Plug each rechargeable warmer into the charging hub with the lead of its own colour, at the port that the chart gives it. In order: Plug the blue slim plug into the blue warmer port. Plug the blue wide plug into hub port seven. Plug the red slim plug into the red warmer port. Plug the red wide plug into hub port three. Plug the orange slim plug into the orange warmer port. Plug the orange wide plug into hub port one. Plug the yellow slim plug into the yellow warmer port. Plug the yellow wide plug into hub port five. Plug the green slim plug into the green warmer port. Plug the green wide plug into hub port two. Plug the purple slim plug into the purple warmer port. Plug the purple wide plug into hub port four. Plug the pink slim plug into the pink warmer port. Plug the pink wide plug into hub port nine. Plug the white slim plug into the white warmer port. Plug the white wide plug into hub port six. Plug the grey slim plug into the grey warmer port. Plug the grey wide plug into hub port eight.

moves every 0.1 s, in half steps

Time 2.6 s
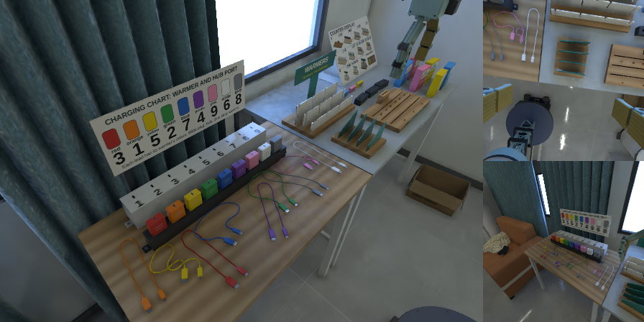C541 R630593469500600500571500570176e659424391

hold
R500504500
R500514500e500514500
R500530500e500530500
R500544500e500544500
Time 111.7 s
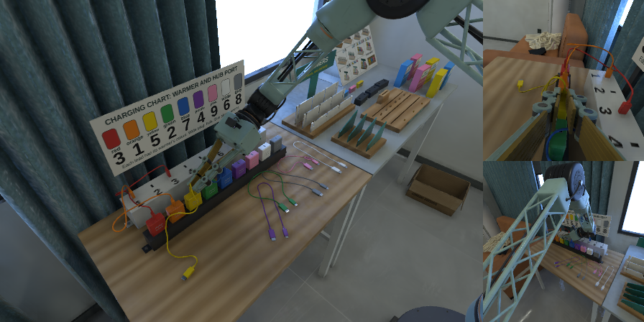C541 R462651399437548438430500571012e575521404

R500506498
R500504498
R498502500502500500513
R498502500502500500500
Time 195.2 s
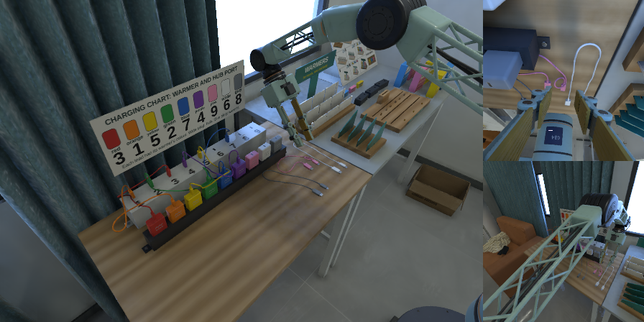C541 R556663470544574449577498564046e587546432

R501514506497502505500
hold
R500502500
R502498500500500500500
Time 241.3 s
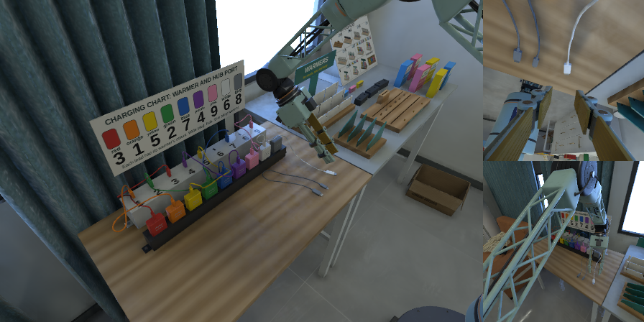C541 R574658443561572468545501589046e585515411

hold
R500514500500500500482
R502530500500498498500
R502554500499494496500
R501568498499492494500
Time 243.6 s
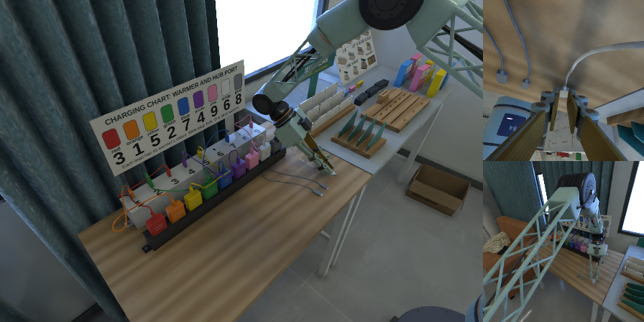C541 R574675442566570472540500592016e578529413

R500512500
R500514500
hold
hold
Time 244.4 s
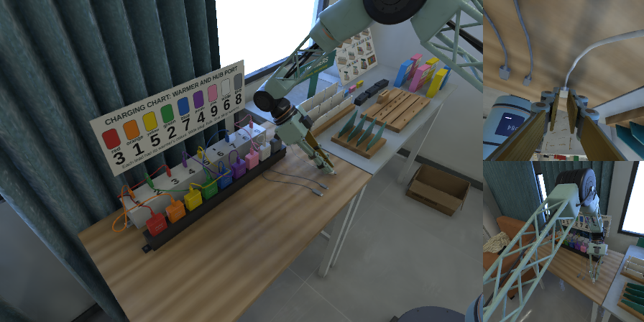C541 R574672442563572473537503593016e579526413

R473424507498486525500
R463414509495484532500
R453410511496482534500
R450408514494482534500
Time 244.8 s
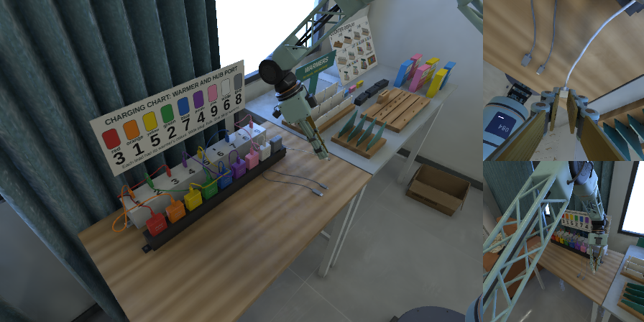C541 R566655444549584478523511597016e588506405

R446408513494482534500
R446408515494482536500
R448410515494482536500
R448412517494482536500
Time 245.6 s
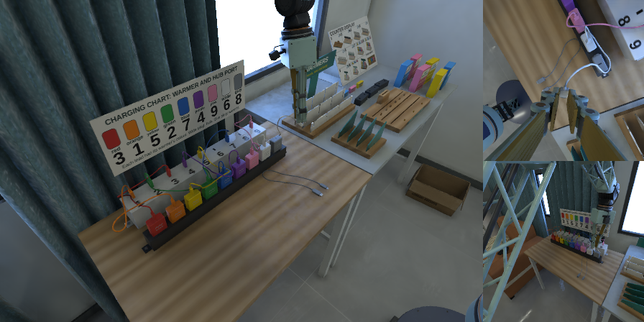C541 R545623451513597480489522597016e607482396

R441466539495482538500
R442470541495482538500
R442474541495482538500
R440478541495482538500
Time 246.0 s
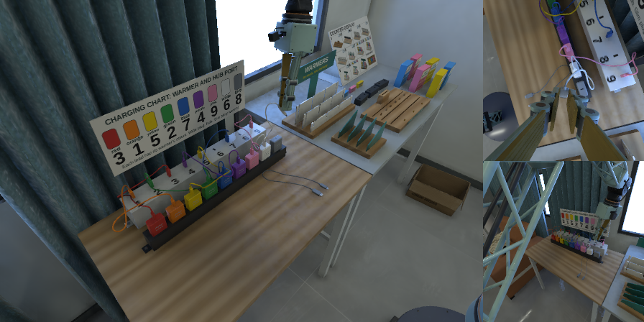C541 R532615460490596476468520593016e611482400

R437480538493482539500
R431484531495482538500
R422492519495484538500
R410502503494484536500
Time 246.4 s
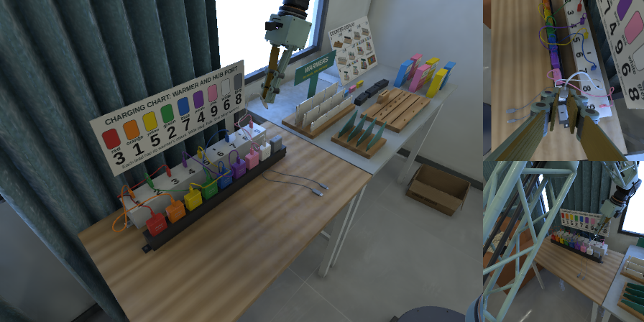C541 R519612464473592470454515587016e611487407

R400512493496486534500
R393518485495486532500
R390522479495488532500
R390524477495488532500
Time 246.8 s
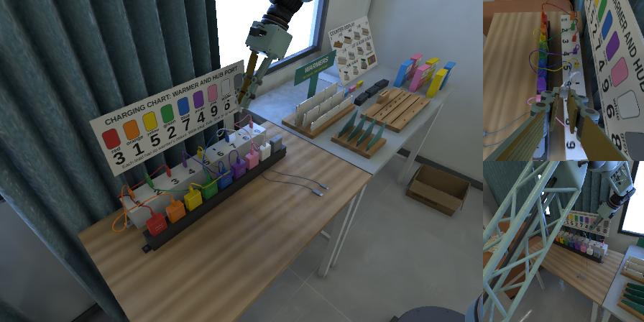C541 R495615461458583463441506580016e603497411

R396532478495488532500
R407546481495490530500
R424564485495492524500
R446578488496496519500
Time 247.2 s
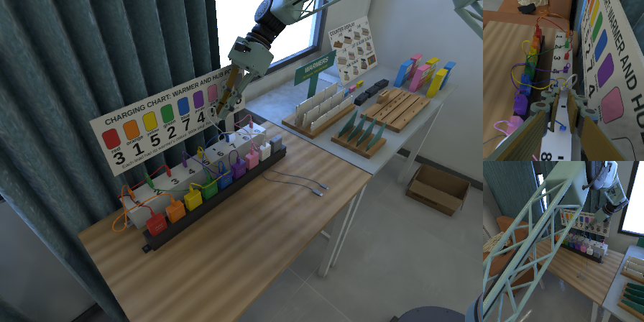C541 R478625457449575457433498575016e594510415

R468586493497498513500
R483588496
R494582499
R498574500
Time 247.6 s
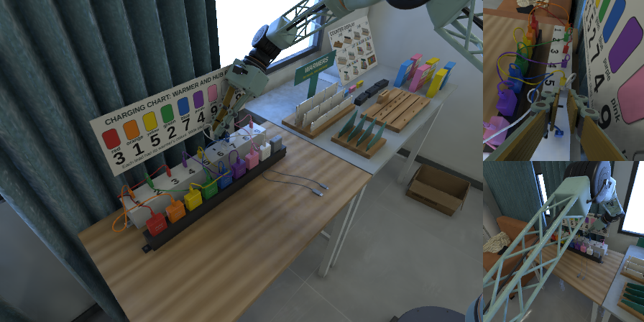C541 R474640457447571455433497574016e590521420

R500558502
R500542502
R500522500
R500510500
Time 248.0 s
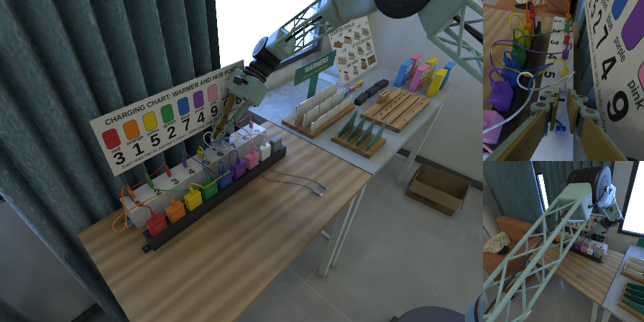C541 R474649457446571455433496574016e588526422

hold
hold
hold
R502504500
R502510500
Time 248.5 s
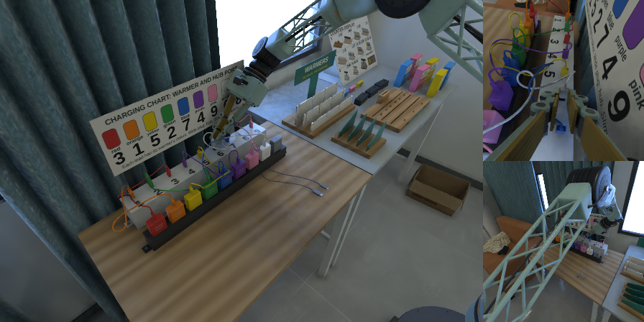C541 R474649457446572456433496574016e588526421

R502516501
R500518502
R500516500
R500516500
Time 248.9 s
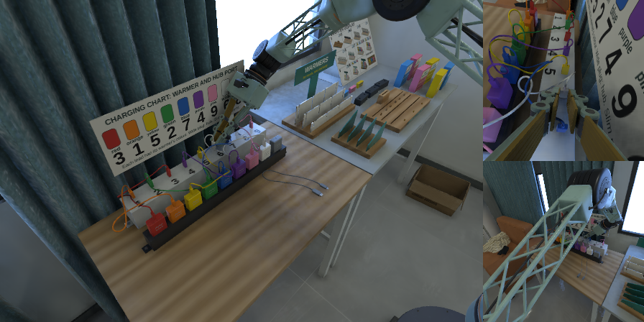C541 R475652457446571455433496574016e588527422

hold
hold
R500518500
R500524498
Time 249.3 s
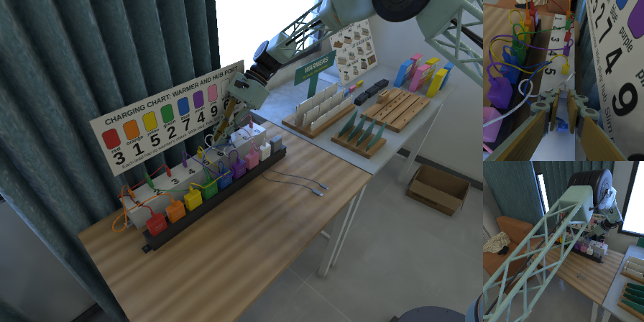C541 R475652457446571455433496574016e588528423

R500528498
R498532499
R498528499
hold
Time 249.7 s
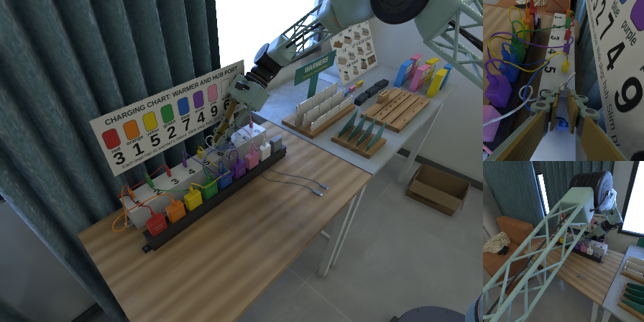C541 R475654457445570454433496574016e587529424

hold
R500516498
R500510498
R500506498
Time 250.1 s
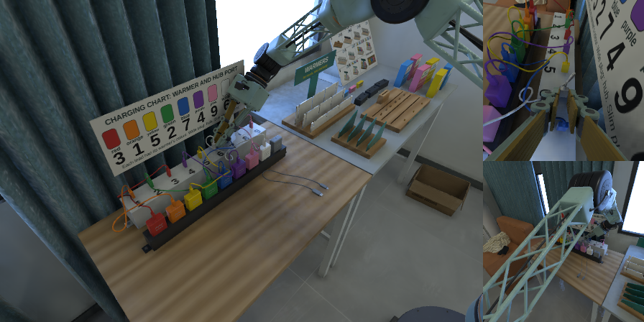C541 R475654457445571455433496575016e587529423

R500502498503500497513
hold
R502502500
hold
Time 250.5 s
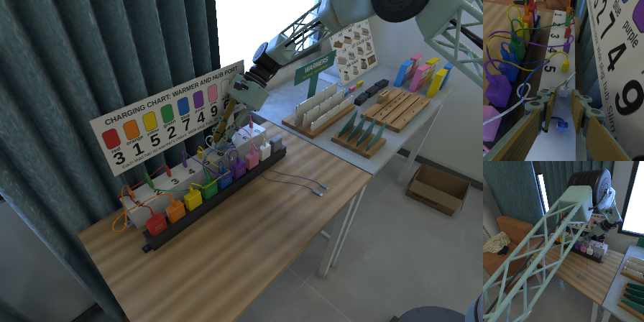C541 R475654457446572456434496575029e587528422

R502498501
R505492503
R511484510
R523466519
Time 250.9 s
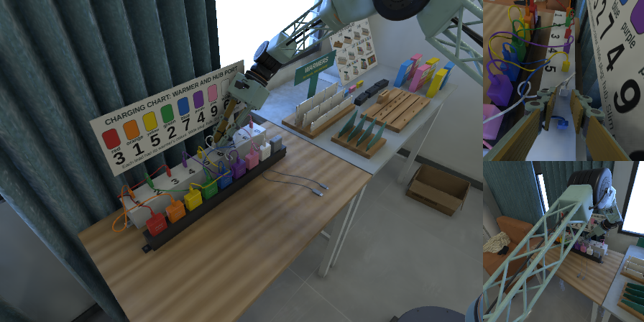C541 R476652458446572456434496575029e588527423

R534454529
R533454527
R526468521
R513486509
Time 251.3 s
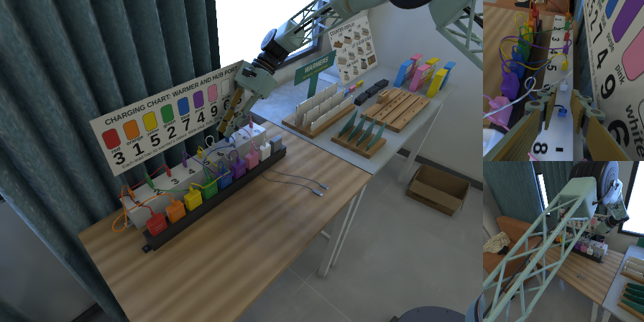C541 R482644463446572456434496575029e593521424

hold
hold
hold
hold
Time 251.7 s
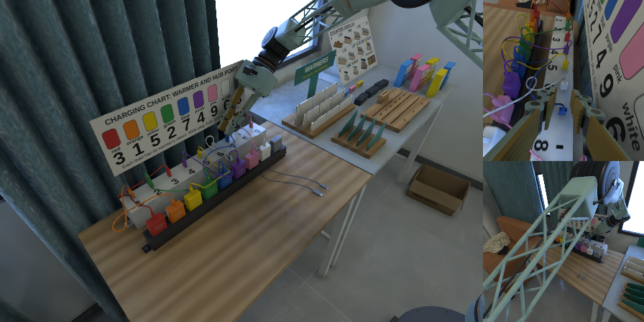C541 R483643463446572456433496575029e594521424

R506490499
R515476494499502496500
R528454487500506492500
R535440481499508488500
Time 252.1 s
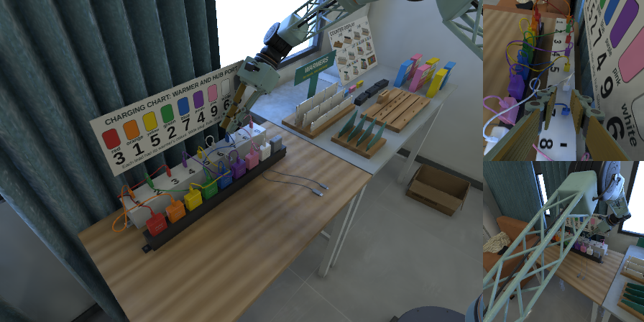C541 R485639462447573457435498576029e596516422

R545436475500512482500
R551442473498514476500
R551454471499518471500
R551468473498520467500
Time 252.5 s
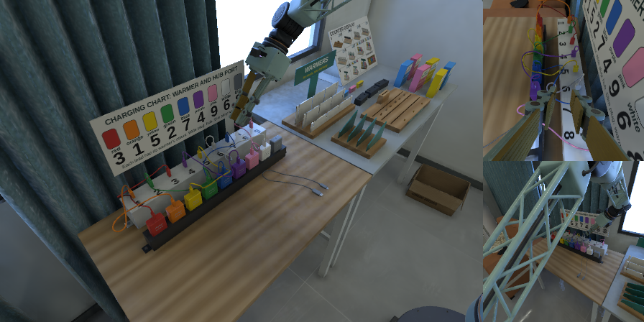C541 R495627457452579462444506583029e602500413

R549476472498520466500
R550480476497520464500
R549480474497522464500
R549482474497522464500
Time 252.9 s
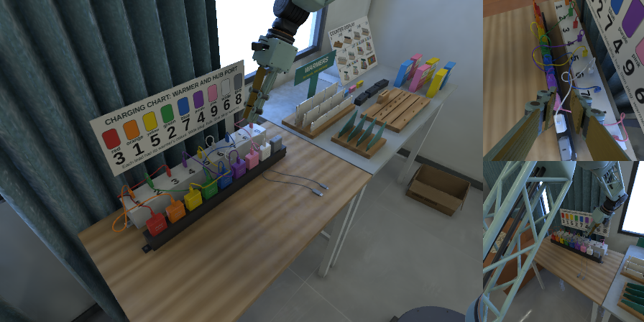C541 R505623452465588468461518591029e605490404

R551484473499522463500
R552492475499522463500
R555500472497522464500
R559510471497522464517
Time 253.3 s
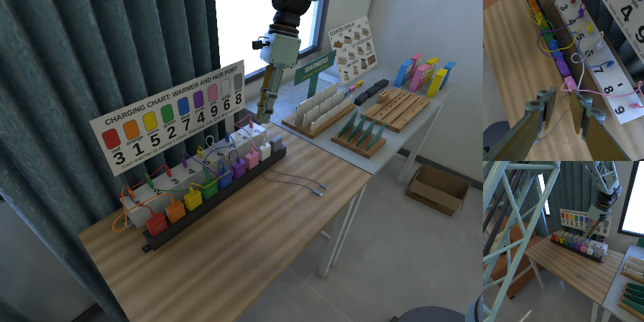C541 R516620446481594472482525595029e605484397

R561522471497522464500
R565528470497522464500
R565532472497522464500
R565532472497522464500
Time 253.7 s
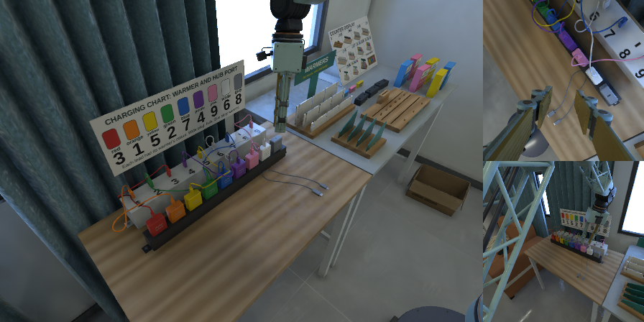C541 R529625441497596472505528596046e604483394

R565532470497522464500
R565534472497522464500
R567534471497522464500
R566534474497522464500
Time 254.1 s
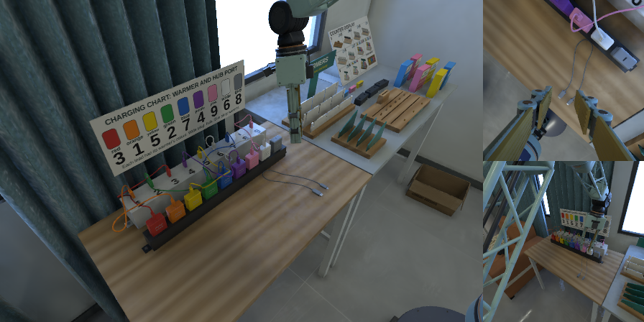C541 R542632435514594470527526593046e601485394

R567532471497522464500
R565536472497524464500
R560540475497524464500
R555546479497522464500
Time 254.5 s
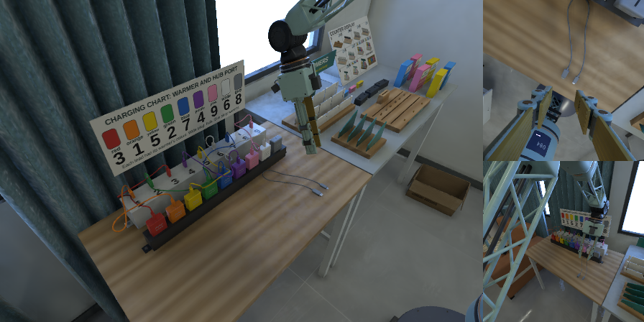C541 R555638429530589465548518586046e598490397

R546558485497522464500
R538566489497522464500
R528568495496520468500
R520560497498518474500
